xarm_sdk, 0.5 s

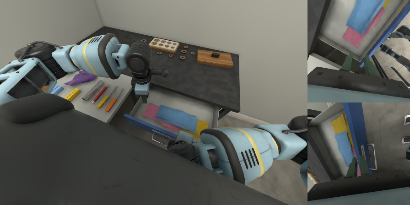R 328 -36 790, 46 -1 -89, -89 -1 -46, 10. L 437 174 860, 0 -2 -100, -94 -34 1, 33. Base. Head 23 57. Camera 192 27 1256, 50 21 -84, 39 -92 0
right.set_servo_cartesian([327.5, -36.3, 790.1, -152.4, -0.7, -89.7])
right.set_gripper_position(76)
left.set_servo_cartesian([437.2, 173.9, 859.8, 179.7, -0.8, -70.0])
left.set_gripper_position(252)
base.move(0.0, 0.0, 0.0)
head.move(22.9, 57.2)

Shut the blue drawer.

right.set_servo_cartesian([306.3, 0.1, 755.1, -135.8, -0.7, -89.9])
right.set_gripper_position(0)
left.set_servo_cartesian([453.7, 218.2, 899.0, 179.7, -0.6, -54.2])
left.set_gripper_position(322)
